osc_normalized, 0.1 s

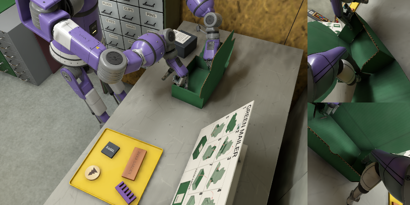R 448 20 65, -16 -26 -95, 99 -2 -16, 74, tips 15 -12 123, 15 111 122, 7 43 74, -10 40 66. L 549 229 40, 31 9 -95, -12 99 5, 0, tips 6 -38 123, 17 -47 123, 7 -45 63, -10 -43 56. Base. Camera 799 -704 914, -35 53 -77, 87 50 -5

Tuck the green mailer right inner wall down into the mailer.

[-0.001, -0.001, -0.024, -0.013, -0.008, 0.005, -0.46, 0.000, 0.000, 0.000, 0.000, 0.000, 0.000, 0.000, 0.000, 0.000, 0.000, 0.000, 0.000, 0.000, 0.000, 0.000, 0.000, 0.000, 0.000, 0.99, 0.000, 0.000, 0.000, 0.000, 0.000, 0.000, 0.000, 0.000, 0.000, 0.000, 0.000, 0.000, 0.000, 0.000, 0.000]
